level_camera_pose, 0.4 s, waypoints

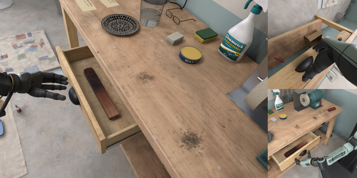R -227 615 476, 94 33 8, -24 50 83, 115, tips 19 -13 148, 27 125 149, 5 126 150, -14 126 145. Camera 671, 8 77 64, 99 -10 0
R443654369594533508476550583115t500500500i500500500m500500500r500500500

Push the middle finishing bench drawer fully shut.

R465655381596527505483547587115r496501500
